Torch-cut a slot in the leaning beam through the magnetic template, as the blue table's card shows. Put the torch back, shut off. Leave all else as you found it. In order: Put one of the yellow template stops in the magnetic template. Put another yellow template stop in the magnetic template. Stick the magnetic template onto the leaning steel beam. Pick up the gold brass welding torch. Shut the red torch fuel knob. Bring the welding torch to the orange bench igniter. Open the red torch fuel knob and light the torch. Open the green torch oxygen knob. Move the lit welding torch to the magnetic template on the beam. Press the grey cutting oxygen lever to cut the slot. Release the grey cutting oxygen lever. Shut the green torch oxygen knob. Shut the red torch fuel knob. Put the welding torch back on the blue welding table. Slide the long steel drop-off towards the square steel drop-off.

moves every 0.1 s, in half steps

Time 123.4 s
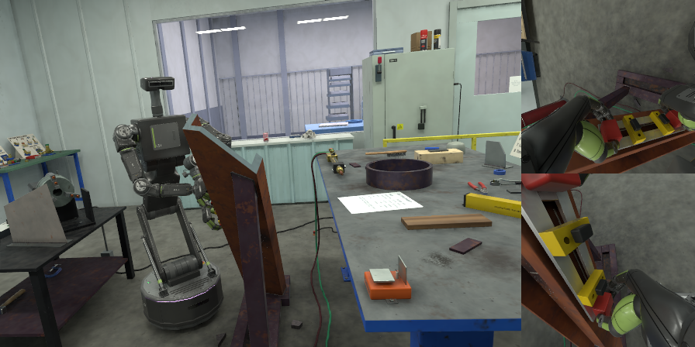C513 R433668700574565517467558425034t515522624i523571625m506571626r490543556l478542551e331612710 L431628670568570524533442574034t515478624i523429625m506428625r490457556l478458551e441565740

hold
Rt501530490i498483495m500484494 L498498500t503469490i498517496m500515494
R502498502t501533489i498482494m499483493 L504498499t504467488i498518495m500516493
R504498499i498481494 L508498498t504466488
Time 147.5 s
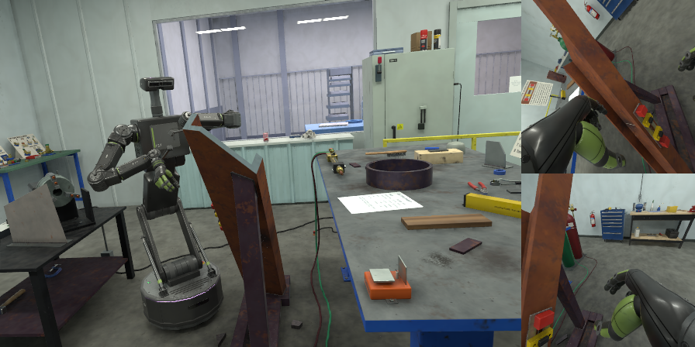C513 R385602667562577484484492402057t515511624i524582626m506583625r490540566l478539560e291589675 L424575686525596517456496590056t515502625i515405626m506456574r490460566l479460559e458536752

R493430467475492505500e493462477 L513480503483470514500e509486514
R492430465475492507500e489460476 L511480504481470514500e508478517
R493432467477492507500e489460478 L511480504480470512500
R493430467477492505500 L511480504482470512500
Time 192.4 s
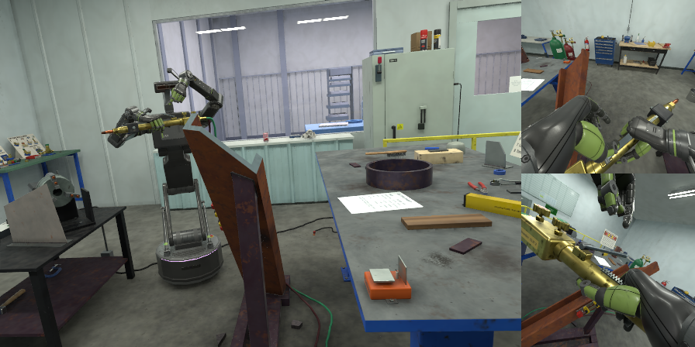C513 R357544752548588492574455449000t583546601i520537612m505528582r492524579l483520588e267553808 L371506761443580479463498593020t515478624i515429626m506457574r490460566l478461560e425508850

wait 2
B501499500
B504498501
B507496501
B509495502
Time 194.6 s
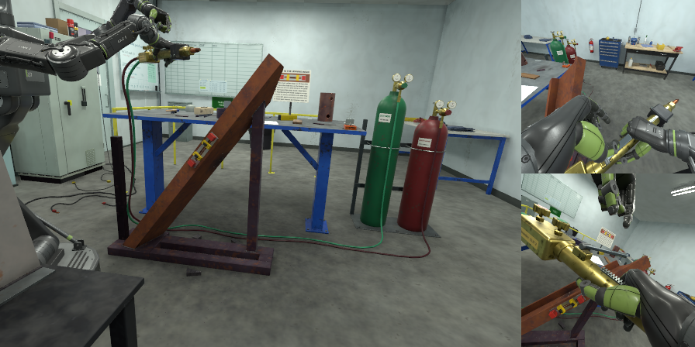C514 R399473586506588548547455576000t583546601i520537612m505528582r492524579l483520588e349482493 L389434599524580445409498458020t515478624i515429626m506457574r490460566l478461560e298437648

B548472510
B549471510
B550471510
B551470510
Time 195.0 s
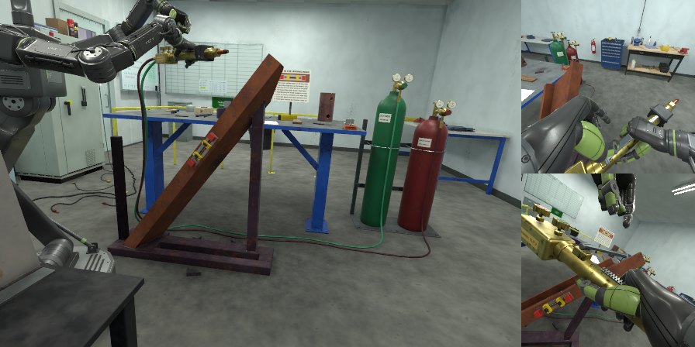C514 R422473585504588548544455578000t583546601i520537612m505528582r492524579l483520588e374482491 L412435598526580445410498456020t515478624i515429626m506457574r490460566l478461560e319437644

B552470510
B554469511
B555468511
B556467511
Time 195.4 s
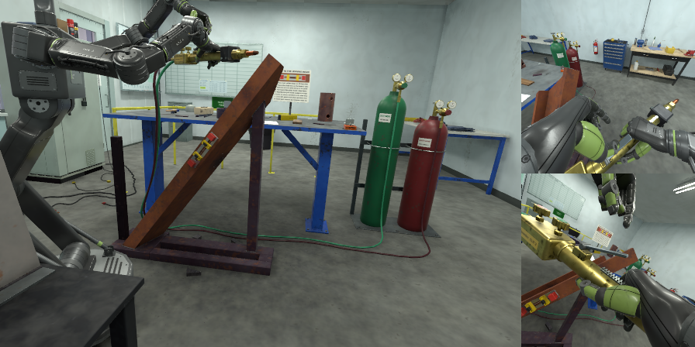C514 R447473584503588548541455579000t583546601i520537612m505528582r492524579l483520588e403482488 L436434597528580446412499453020t515478624i515429626m506457574r490460566l478461560e342437640

B556467511
B557467512
B558467512
B558467512
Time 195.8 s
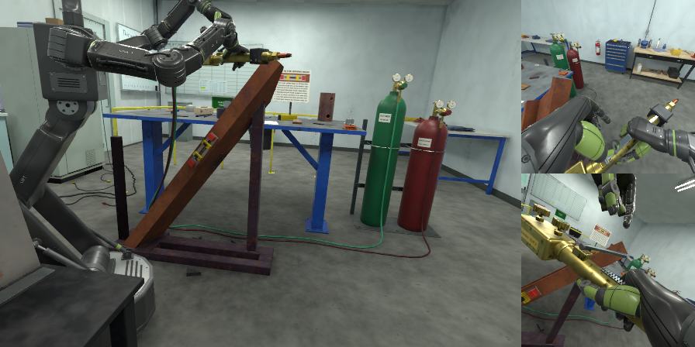C514 R474473584501588548539455581000t583546601i520537612m505528582r492524579l483520588e433482487 L463434597529580447414498450020t515478624i515429626m506457574r490460566l478461560e366437637

B558467512
B558466512
B558466511
B558466511
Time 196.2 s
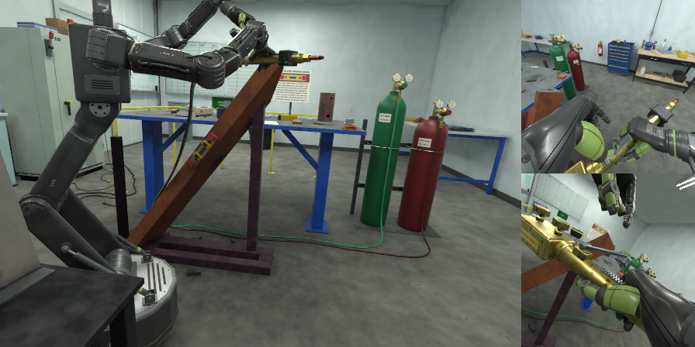C514 R501473586499588548536455582000t583546601i520537612m505528582r492524579l483520588e463482487 L489435598531580448416498446020t515478624i515429626m506457574r490460566l478461560e392437635

B558466512
B557467512
B557467512
L496498499 B556468511
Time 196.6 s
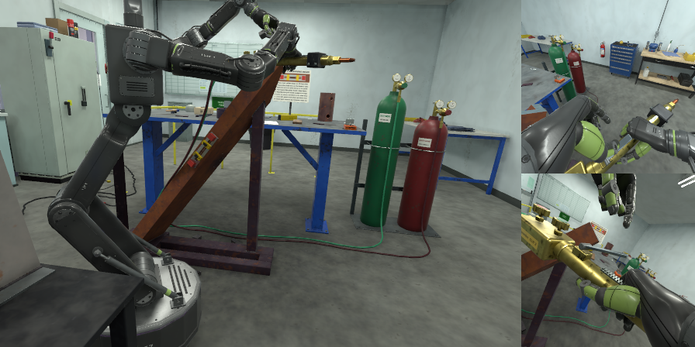C514 R525473588498588548533455583000t583546601i520537612m505528582r492524579l483520588e494482488 L513434599533580449417498444020t515478624i515429626m506457574r490460566l478461560e417437633

B556467511
B555468511
B554469511
B553470511
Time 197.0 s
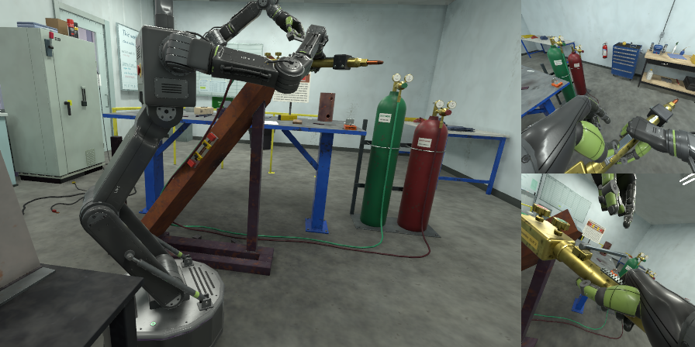C514 R551473591496588548530455584000t583546601i520537612m505528582r492524579l483520588e523482491 L538435602535580450419498441020t515478624i515429626m506457574r490460566l478461560e441437632

B552470511
B550471510
B549471510
B547472509
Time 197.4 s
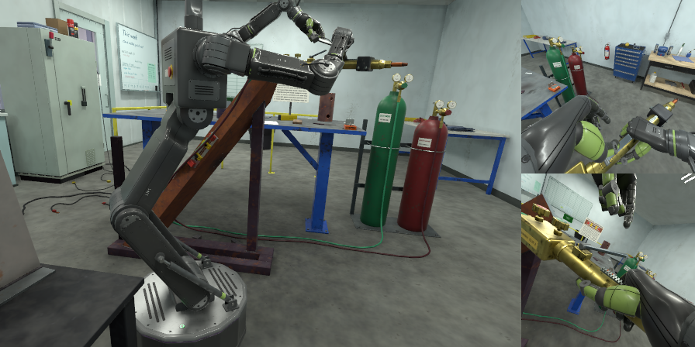C514 R577473595494588548527455585000t584546601i520537612m505528583r492524579l483520588e550482493 L564435606536580452421498438020t515478624i515429626m506457574r490460566l478461560e463437633

B545473509
B543475509
B542476509
B540477508
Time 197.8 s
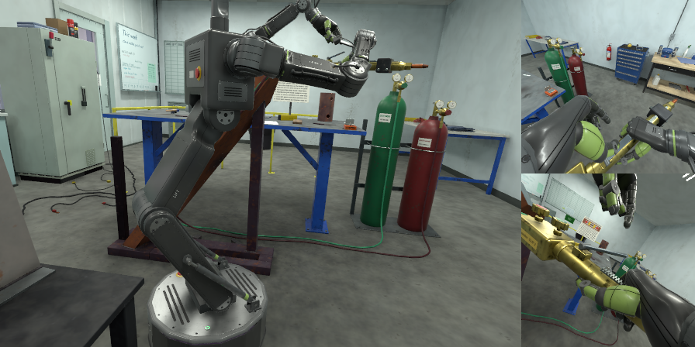C514 R595473598493588547525455586000t584546601i520537612m505528583r492525579l483520588e572482496 L582435608537580453423498436020t515478624i515429626m506457574r490460566l478461560e483437633

B539477508
B536479507
B534480507
B532481506
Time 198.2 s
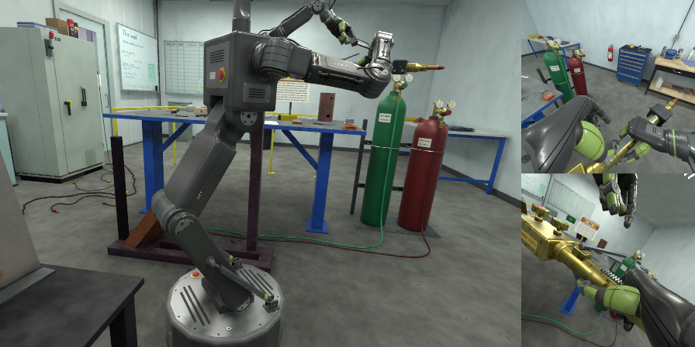C514 R614473603492588547522456587000t584545602i520537612m505528583r492525579l483520588e592482499 L601435612539580454425498434020t515478624i515429626m506457574r490460566l478461560e499437634

B530482506
B527484505
B524486505
B522487505
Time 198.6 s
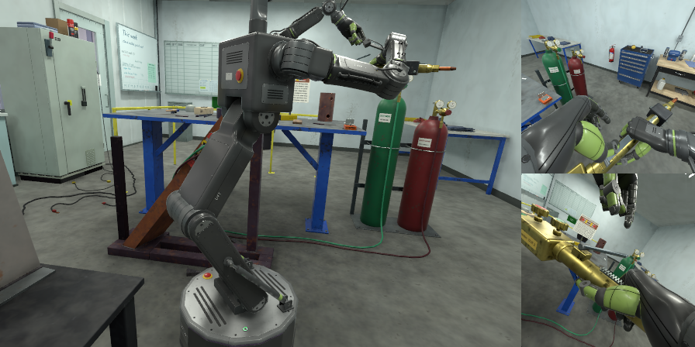C514 R627473605491588547521456587000t584545602i520537612m505528583r492525579l483520588e606482502 L613435615539580454426498433020t515478624i515429626m506457574r490460566l478461560e511437635

B520488504
B518490503
B515491503
R499484496505502511500 B512493503
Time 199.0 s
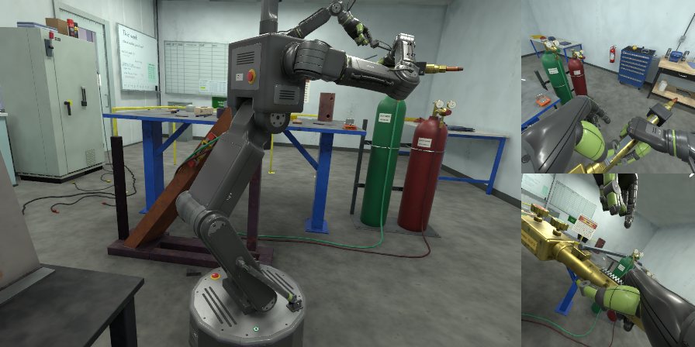C514 R634473607491588547520455587000t584545602i520537612m505528583r492525579l483520588e615482504 L621434617540580455426498432020t515478624i515429626m506457574r490460566l478461560e519437636

B509494502
B506496501
B504498501
hold
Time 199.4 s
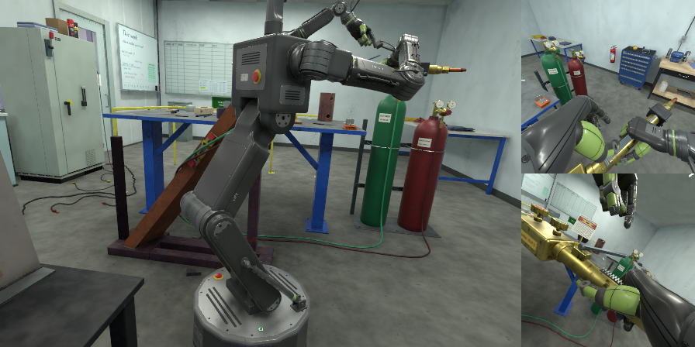C514 R638473608490588547519455587000t584545602i520537612m505528583r492525579l483520589e619482504 L624435618540580455427498432020t515478624i515429626m506457574r490460566l478461560e522437636

B501498502
B502494506
B505490511
B507486515
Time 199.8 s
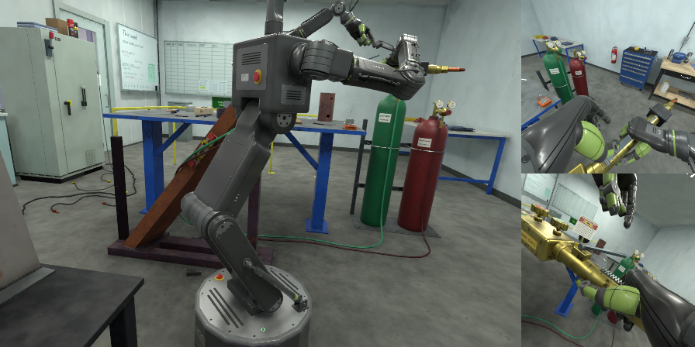C514 R638473610489588547518455588000t584545602i520537612m505528583r492525579l483520588e622482506 L624434619541579455428499431020t515478624i515429626m506457574r490460566l478461560e522437635

B508482519
B510479523
B512475527
B514471532
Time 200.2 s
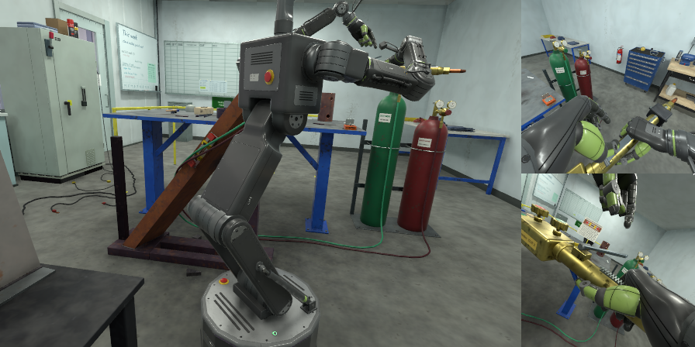C514 R641473613487588546513455588000t584545602i520537612m505528583r492525579l483520588e631482509 L627435621543580458432498427020t515478624i515429626m506457574r490460566l478461560e524437631

B516468536
R502484491504502509500 B517466539
B519462542
B521458546
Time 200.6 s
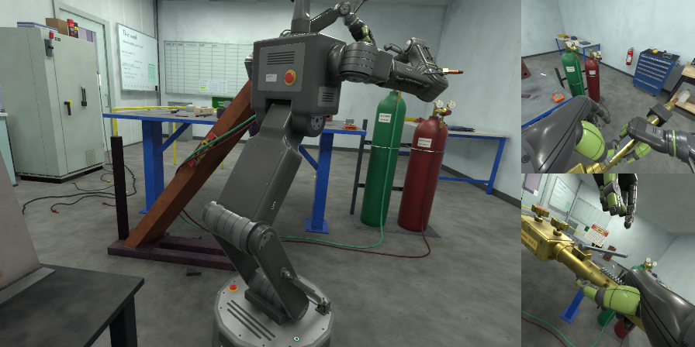C514 R645473622482588545502455589000t584545602i520537612m505528583r492524579l483520588e647482516 L630434628549580464442498419020t515478624i515429626m506457574r490460566l478461560e526437625

B523455549
B524453552
B525451555
R503484493503500512500 B526449558
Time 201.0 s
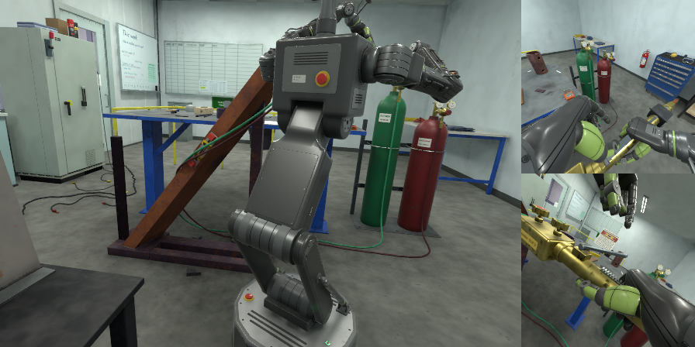C514 R649473631476588542490455589000t583545602i520537612m505528583r492524579l483520588e668482528 L633435635553580471453498412020t515478624i515429626m506457574r490460566l478461560e531437617

R501482494 B529445562
B530444563
B531442565
B531439568
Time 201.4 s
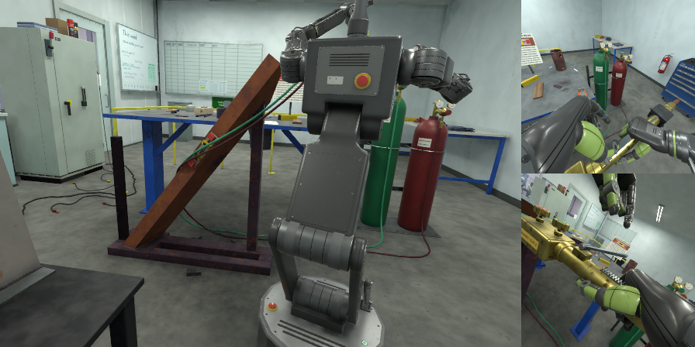C514 R651473645469587537474454585000t583545602i520537612m505528583r492524579l483520588e690482548 L634434646558580481471498404020t515478624i515429626m506457574r490460566l478461560e538437609

R503484493500500510500 B532438569
B533437570
B534437571
R501484496498496511500l502499498 B535436573
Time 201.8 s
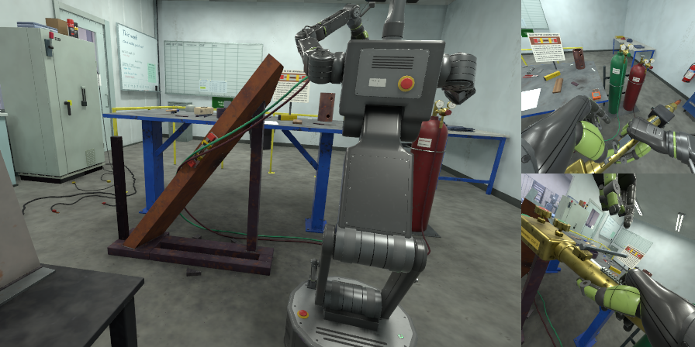C514 R651473662461587530455454577000t583546602i520537613m505528583r492524579l483520588e709482574 L634434659560580495494498400020t515478624i515429626m506457574r490460566l478461560e548437602

Rl503499498 B536434574
Rl503500497 B535434574
Rl504500497 B536433575
R504482491498496509500 B536434575
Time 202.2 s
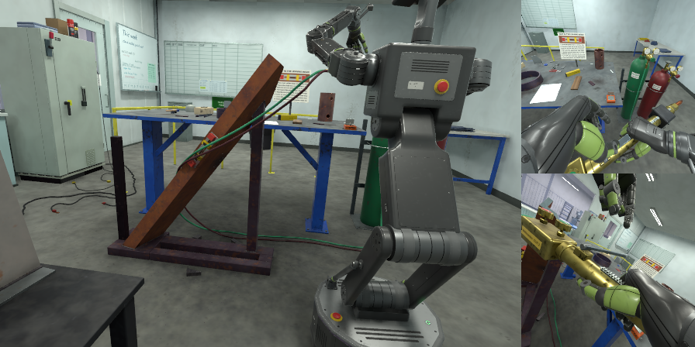C514 R647473677456587522441453566000t583547602i520538613m505528583r492524579l484519587e723483606 L631435671560580507514498401020t515478624i515429626m506457574r490460566l478461560e560437596

Ri500496498l504500498 B535434575
B535434574
B536433575
B535435574
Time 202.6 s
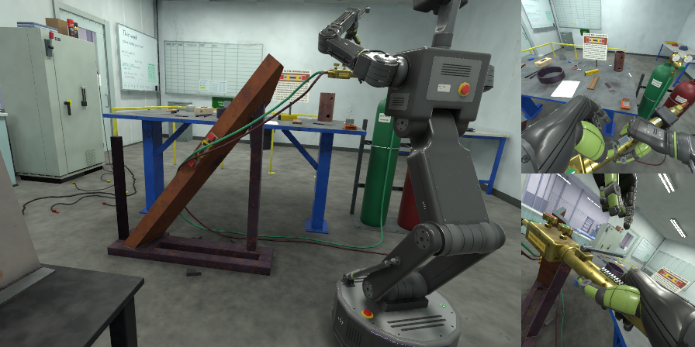C514 R638472694452587511426453548000t583548601i520540614m505528585r493524580l485519586e730483639 L625434683556580522539498408020t515478624i515429626m506457574r490460566l478461560e572437594

R503486495496496507500 B534436573
Ri500495498r500501496 B533437570
Rm500500494 B533438569
R502486491 B532440567
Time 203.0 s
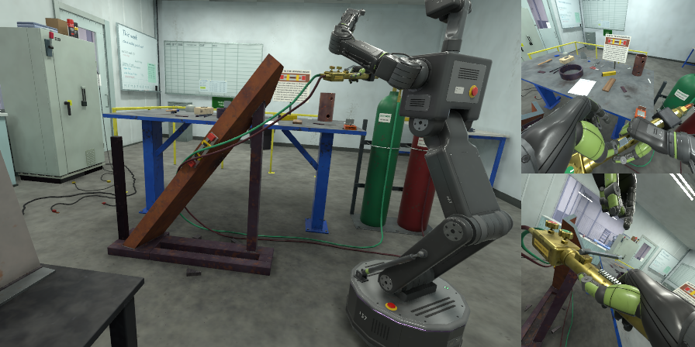C514 R628472706450586500418452531000t586552596i520543616m505528587r493524581l485519586e729483673 L617435693550580534558498418020t515478624i515429626m506457574r490460566l478461560e585437594

R503486493495496503500 B530443565
R503486493r500500495 B529444563
R503484493495498503500 B528446561
R504484493495498503500 B527448558
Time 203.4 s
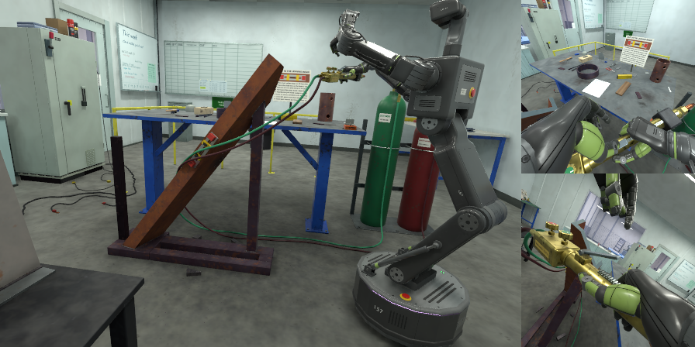C514 R616473714451587491413452515000t586553595i520544617m505529588r493524582l485519586e722483701 L608435700543580543572498431020t515478624i515429626m506457574r490460566l478461560e595437596

B526450555
R505486495495496503500 B524453552
B523456550
R505486495494496501500 B521459546
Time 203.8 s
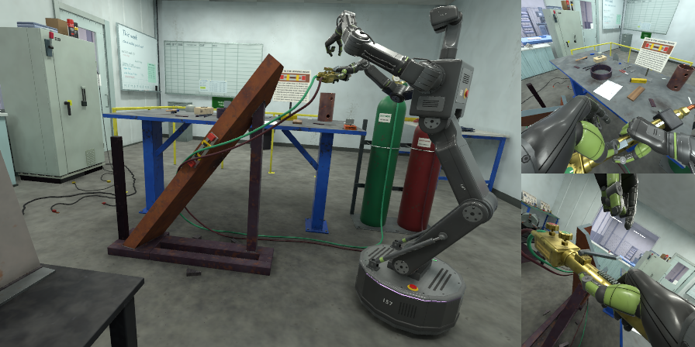C514 R607473720452587485412452502000t586554595i520544617m505529588r493524582l484520586e712483724 L601435704536580548581498442020t515478624i515429626m506457574r490460566l478461560e604437600

B519461543
R504484493 B517464540
Rl503500499 B515469535
Rt496503501i500498499 B514472530
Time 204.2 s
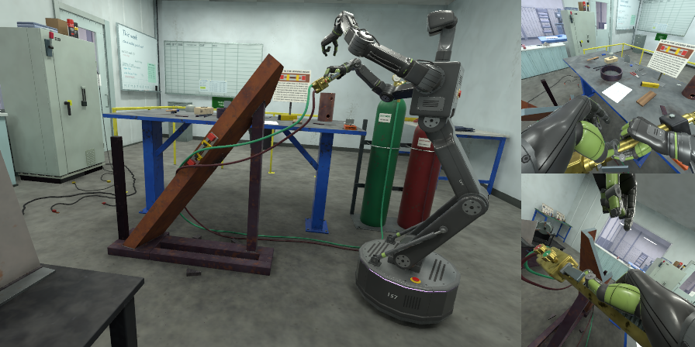C514 R598472724454586479413451492000t580563593i520537614m504531593r492526583l485520586e704483738 L594435708529580552588498453020t515478624i515429626m506457574r490460566l478461560e609436602

R502484483504498507500t498501501i500499499 B500500499
Rl502500499
hold
Rt499501500
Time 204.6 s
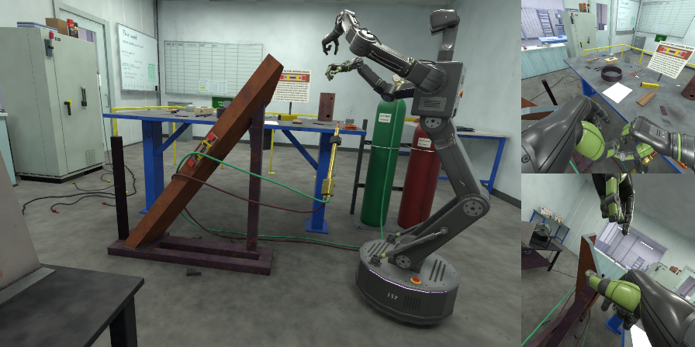C514 R598469720450585481415448490000t578564594i520537613m505528581r493525576l486520587e704483738 L594434703530579553588499453020t515478624i515429626m506457574r490460566l478461560e609437603

hold
R502502500
hold
hold
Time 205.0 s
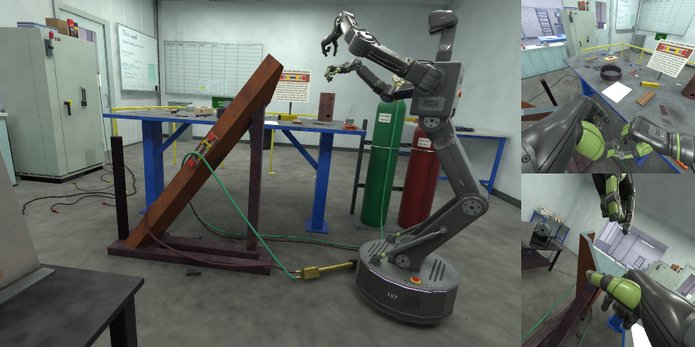C514 R598471723451585479415448490000t578565594i520537613m505528581r493525576l486521587e704484738 L594435707530580552588498452020t515478624i515429626m506457574r490460566l478461560e609437603

hold
hold
R502490501504500509500
hold
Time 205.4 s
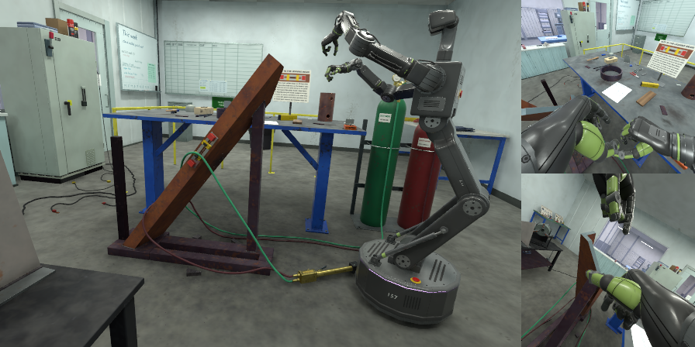C514 R598470722449584481416446490000t577565594i520537613m505528581r493525576l486521587e705484738 L594434706530580553588498453020t515478624i515429626m506457574r490460566l478461560e609437603

R504494499501500504500
hold
hold
R499506496496500491500
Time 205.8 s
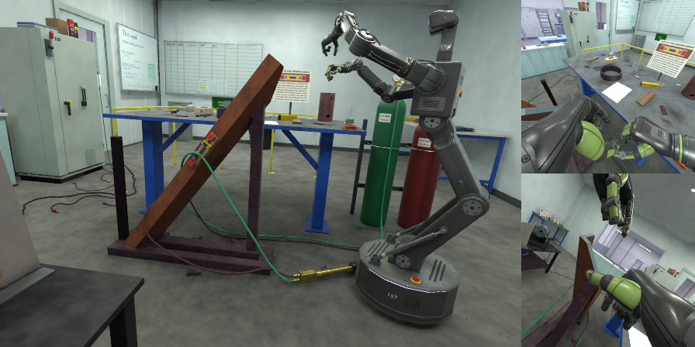C514 R598469722447583481417445489000t577565594i520537613m505528581r493525576l486521587e705485738 L594434706530580553588498453020t515478624i515429626m506457574r490460566l478461560e609437603

hold
hold
hold
hold
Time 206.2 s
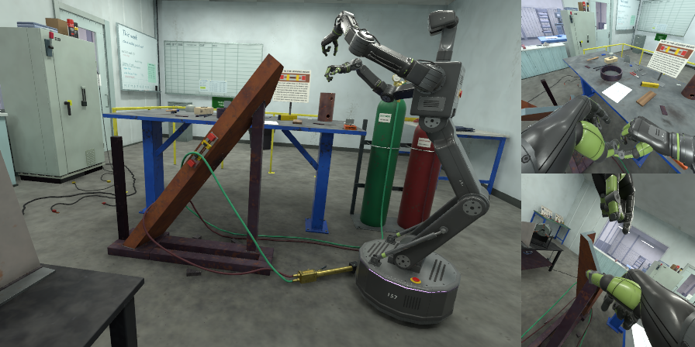C514 R598471722451585479415448490000t577565594i520537613m505528581r493525576l486521587e704484738 L594434706530580553588498453020t515478624i515429626m506457574r490460566l478461560e609437603

hold
hold
hold
hold
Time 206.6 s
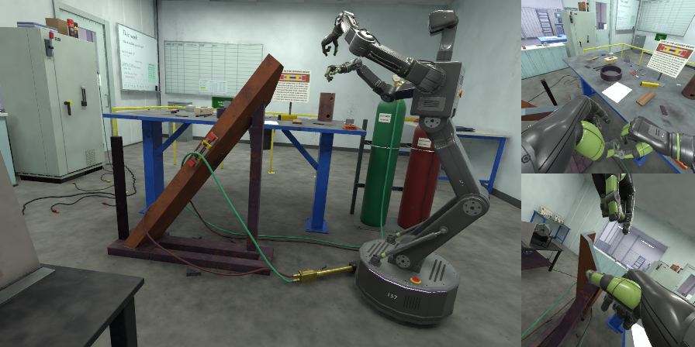C514 R598471722451585479415448490000t577565594i520537613m505528581r493525576l486521587e704484738 L594434706530580553588498453020t515478624i515429626m506457574r490460566l478461560e609437603

hold
R503498497
hold
hold
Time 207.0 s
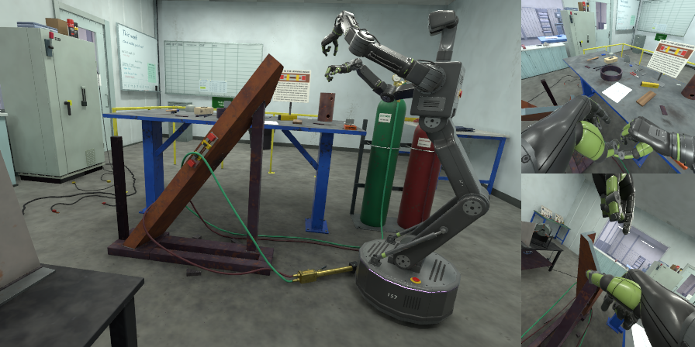C514 R598471722451585479415448490000t577565594i520537613m505528581r493525576l486521587e704484738 L594434706530580553588498453020t515478624i515429626m506457574r490460566l478461560e609437603

hold
hold
hold
hold
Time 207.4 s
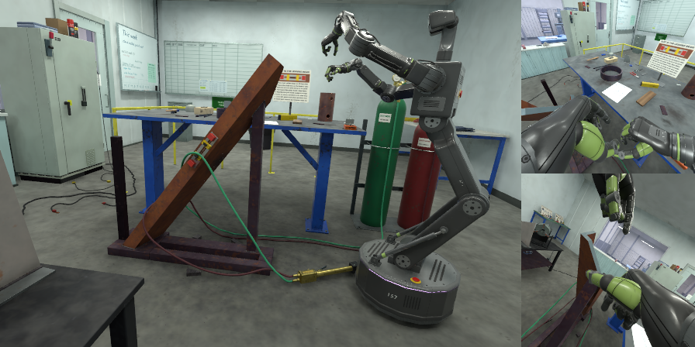C514 R598471722451585479415448490000t577565594i520537613m505528581r493525576l486521587e704484738 L594434706530580553588498453020t515478624i515429626m506457574r490460566l478461560e609437603

hold
hold
hold
hold
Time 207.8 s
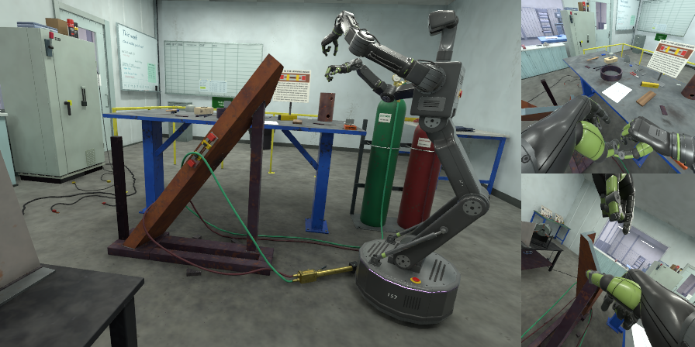C514 R598471722451585479415448490000t577565594i520537613m505528581r493525576l486521587e704484738 L594434706530580553588498453020t515478624i515429626m506457574r490460566l478461560e609437603

B499501500
B493508498
B482518495
B472528491
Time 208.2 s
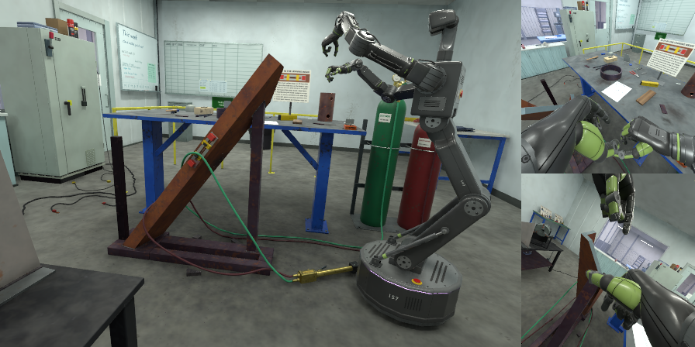C514 R599472720451585479415448491000t577565594i520537613m505528581r493525576l486521587e706484733 L595435704530580552588498452020t515478624i515429626m506457574r490460566l478461560e610437599

B467534490
B467534491
B473528493
B484516495
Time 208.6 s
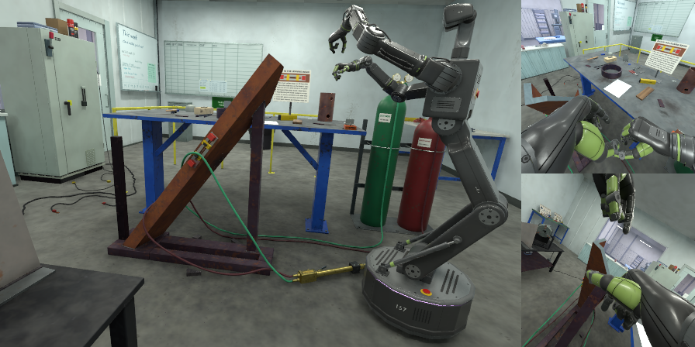C514 R605469699450585482415448492000t577565594i520537613m505528581r493525576l486521587e711484714 L600433682531579552586499450020t515478624i515429626m506457574r490460566l478461560e612437582

B495506496
B502504490
B505510478
B507517465
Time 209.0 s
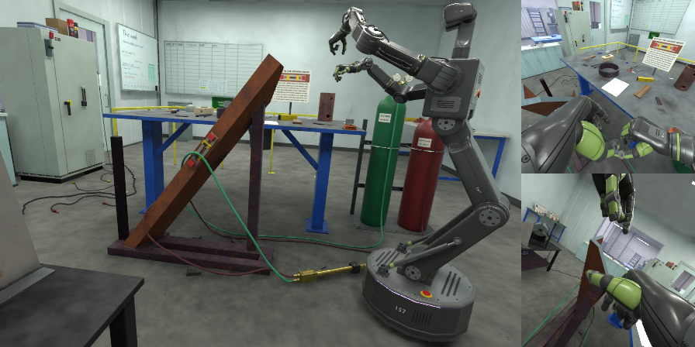C514 R607472705450585482414448497000t577565594i520537613m505528581r493525576l486521587e714484711 L602435690533580550584498446020t515478624i515429626m506457574r490460566l478461560e610437584

B508522454
B509527445
B510532436
B512534429
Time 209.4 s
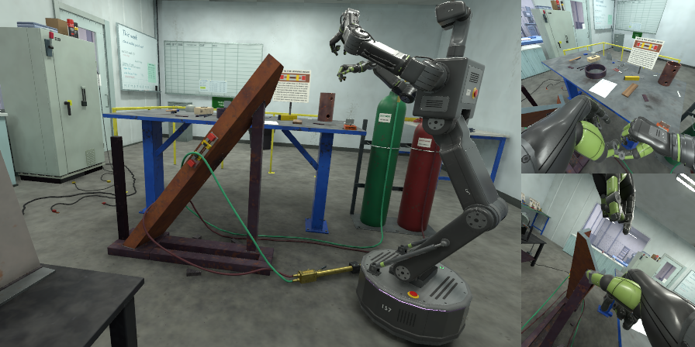C514 R616470713447585492415448510000t577565594i520537613m505528581r493525576l486521587e722484705 L608434698541579545575499434020t515478624i515429626m506457574r490460566l478461560e599437595

B513535425
B514536424
B514537423
B514536425
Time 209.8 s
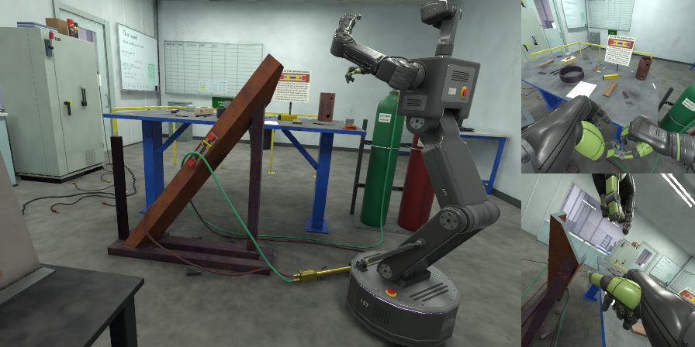C514 R631471727447585503420448529000t577565594i520537613m505528581r493525576l486521587e733484694 L620435715550580534558498418020t515478624i515429626m506457574r490460566l478461560e588437616

B512534430
B511531436
B510527443
B508523452
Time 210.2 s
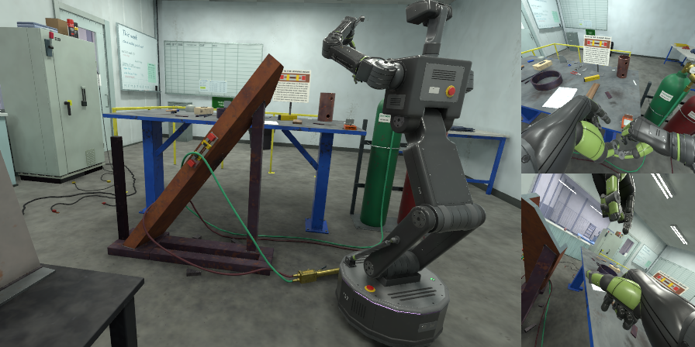C514 R646471735449585514427448544000t577565594i520537613m505528581r493525576l486521587e740484683 L632434725556580523540498409020t515478624i515429626m506457574r490460566l478461560e582437635

B506517464
B504512476
B502506488
hold
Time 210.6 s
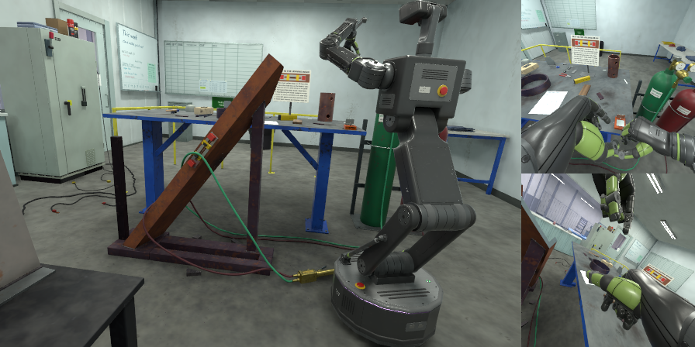C514 R652471738450585518431448550000t577565594i520537613m505528581r493525576l486521587e742484678 L638435729557580519533498406020t515478624i515429626m506457574r490460566l478461560e581437643

hold
hold
hold
hold
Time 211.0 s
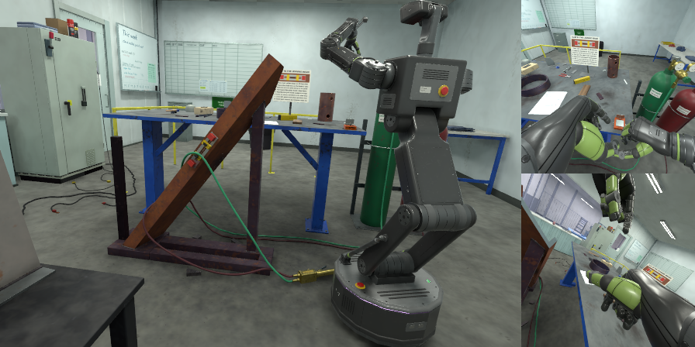C514 R653471738450585518431448550000t577565594i520537613m505528581r493525576l486521587e742484678 L639434729557580519533499406020t515478624i515429626m506457574r490460566l478461560e581437642

hold
hold
hold
hold
Rt501500498i500506504m500503503r499503503l499502501
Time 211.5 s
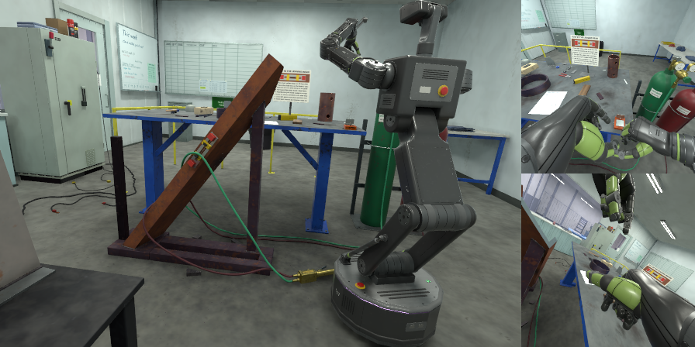C514 R653471738450585518431448550000t577565594i520537613m505528581r493525576l486521587e742484678 L639434729557580519533498406020t515478624i515429626m506457574r490460566l478461560e581437642

Rt514490495i500512507m501505510r498504510l496505506
Rt510493494i500512507m501505510r497504510l496506508
Rt513489495i500513506m500505510r497504510l495507508
Rt519472493i500514505m499506510r498506510l496508508
